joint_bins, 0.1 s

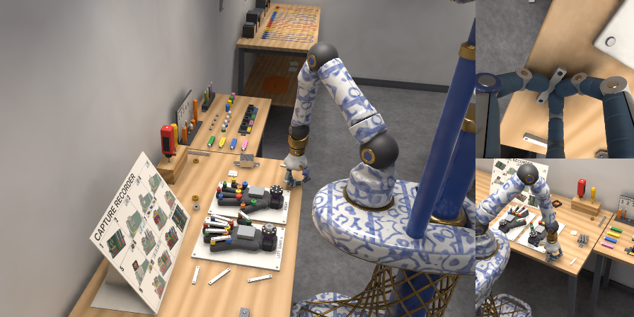R joints 41 45 -7 124 24 12 -68, 303 -268 1, 0 0 -100, 100 -4 0, 6, tips 0 -16 132, 6 6 131, -7 6 130. Torso joints 591. Base. Camera 289 1164 1013, 14 -83 -54, -98 -18 3

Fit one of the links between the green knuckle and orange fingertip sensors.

128 128 128 128 128 128 128 0 128 128 128 128 128 128 128 128 128 128 128 128 128
